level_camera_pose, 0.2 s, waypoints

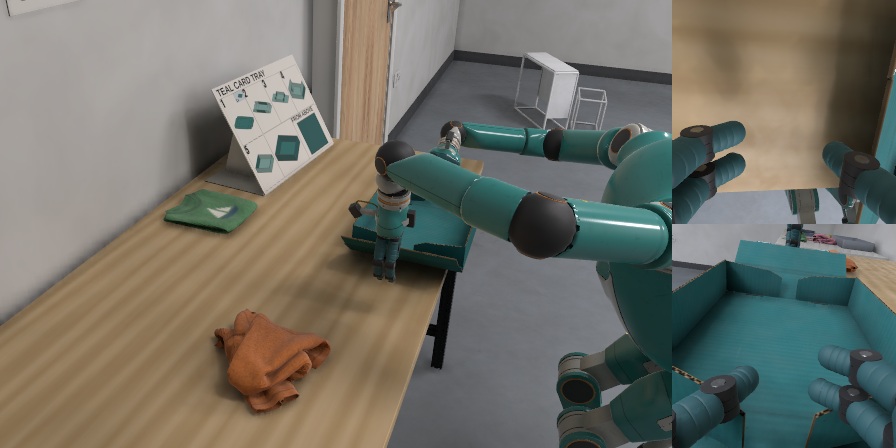R 279 686 1466, -31 24 -92, -95 -17 28, 34, tips 0 -25 144, 12 30 147, -12 23 145. L 128 665 1044, 4 99 13, 31 -13 94, 49, tips 0 34 145, 12 -32 146, -12 -33 147. Base. Camera 1548, 2 48 87, 100 -3 0
R570672617469524408405483528034t500500500i500500500m500500500 L532666511504599513531487594049t500500500i500500500m500500500 B500500500

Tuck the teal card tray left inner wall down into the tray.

R570673616469524408405484528043t500495501m500506502 L533666513508597523531476592049m500499500
